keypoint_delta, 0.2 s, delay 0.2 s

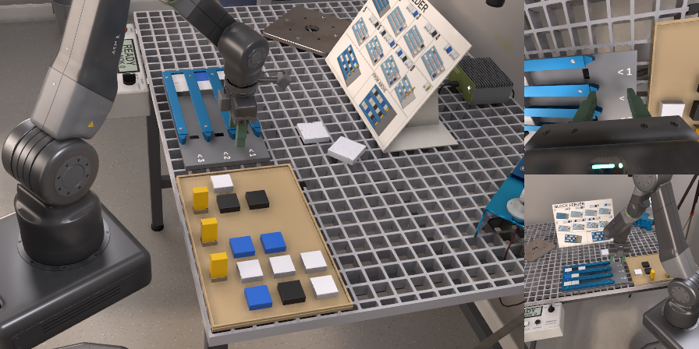R 0 850 1180, -3 99 14, 24 14 -96, 52. Camera 1771, 4 63 77, 100 -6 0

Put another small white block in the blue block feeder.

R509502405502504490502498489
